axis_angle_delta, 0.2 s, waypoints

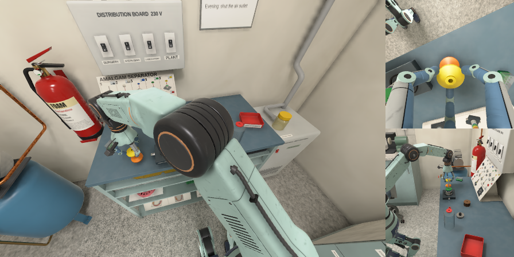R 445 396 80, 0 1 -100, 78 63 1, 49, tips 0 -31 146, 29 17 146, -27 16 146. Base. Head -11 46. Camera 60 194 573, 68 -14 -72, -20 -98 0

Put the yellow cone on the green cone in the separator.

position: 0.0 -0.8 4.4; rotation: -0.62 0.77 -0.16 0.2; gripper: 3.4; thumb: 0.0 1.3 -0.4; index: -1.6 -0.9 -0.6; middle: 1.7 -1.1 -0.7
head: -0.2 0.0
